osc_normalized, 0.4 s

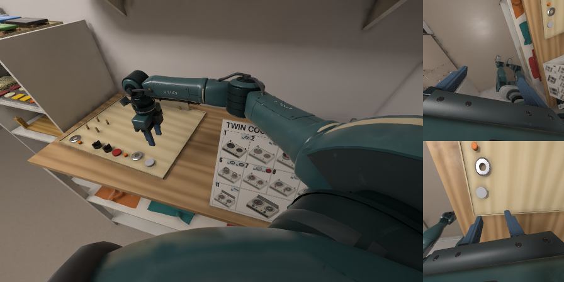R 575 -118 137, 0 1 -100, 71 -71 0, 48. L 328 296 493, 0 0 -100, 0 -100 0, 110. Base. Head -34 46. Camera 96 -45 564, 58 -39 -72, -56 -83 0

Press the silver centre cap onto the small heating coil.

[0.042, 0.270, -0.367, 0.001, 0.003, 0.020, 0.13, 0.000, 0.000, 0.000, 0.000, 0.000, 0.000, -1.00, 0.000, 0.000, 0.000, 0.000, 0.000]
